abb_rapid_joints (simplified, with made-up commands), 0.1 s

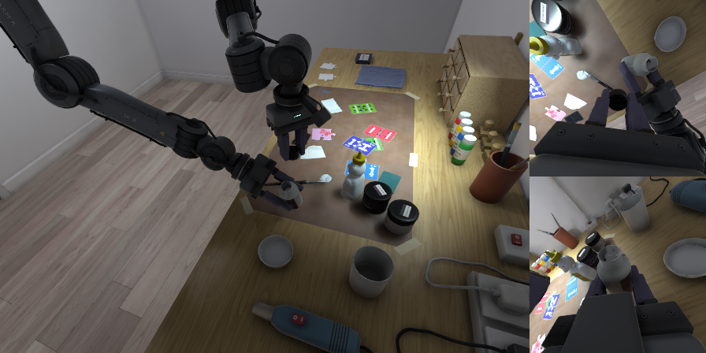R joints 14 3 -50 57 15 -4 45, 567 29 81, 83 38 -41, 23 -90 -38, 44. L joints 29 -9 -32 64 68 -98 127, 526 72 175, 0 0 -100, -29 -96 0, 30. Torso joints 654. Base. Camera 878 -266 581, -58 41 -70, 65 76 -9
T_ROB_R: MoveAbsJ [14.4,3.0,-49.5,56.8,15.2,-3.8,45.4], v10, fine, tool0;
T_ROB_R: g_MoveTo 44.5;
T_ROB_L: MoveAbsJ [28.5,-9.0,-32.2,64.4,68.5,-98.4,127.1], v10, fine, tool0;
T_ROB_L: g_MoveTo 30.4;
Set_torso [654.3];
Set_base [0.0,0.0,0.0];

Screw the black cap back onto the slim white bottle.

T_ROB_R: MoveAbsJ [14.8,3.8,-53.9,57.8,17.0,-5.0,38.8], v200, fine, tool0;
T_ROB_R: g_MoveTo 34.9;
T_ROB_L: g_MoveTo 21.3;
Set_base [0.0,-0.1,0.0];
